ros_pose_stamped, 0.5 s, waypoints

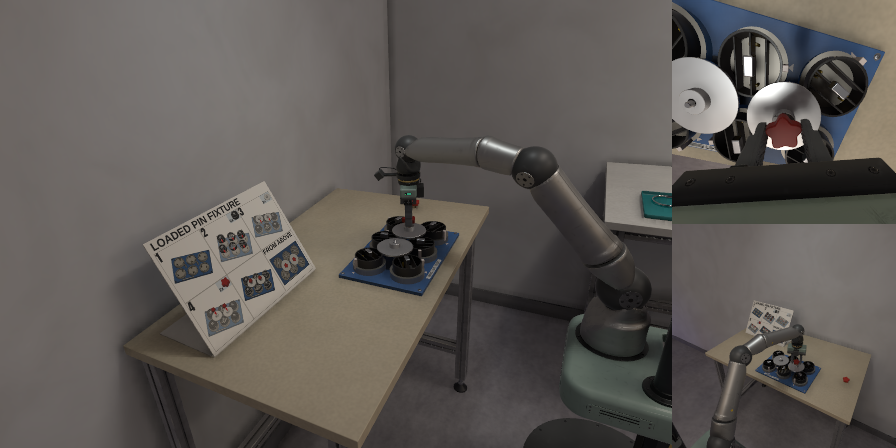R 615 -56 98, 0 0 -100, 34 -94 0, 40. Base. Camera 162 1132 699, 47 -77 -43, -87 -48 -8
pose: {position: {x: 0.6148, y: -0.0555, z: 0.0983}, orientation: {x: -0.985, y: -0.170, z: 0.000, w: 0.000}}
gripper: {position: 0.0396}
base: {forward: 0.0000, left: 0.0000, turn_left: 0.000}

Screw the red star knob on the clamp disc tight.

pose: {position: {x: 0.6147, y: -0.0553, z: 0.0984}, orientation: {x: -0.985, y: -0.170, z: -0.001, w: 0.000}}
gripper: {position: 0.0562}
